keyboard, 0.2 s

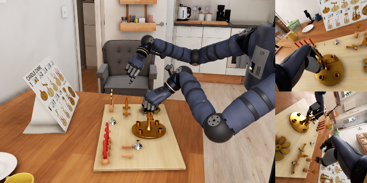R -26 406 1256, -43 90 -3, -10 -8 -99, 19, tips 15 23 124, 16 70 125, 7 43 75, -10 40 66, -21 39 59. L 58 482 1054, -16 96 23, 93 7 35, 8, tips 15 -31 124, 16 -63 125, 7 -44 71, -10 -40 63, -21 -39 57. Base. Camera 592, 0 35 94, 100 -1 0

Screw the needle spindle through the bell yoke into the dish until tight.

L> a1 s1 e18 x8 thumb -1 1 1 middle 0 0 -1 ring 0 0 -1 little 0 -1 -1
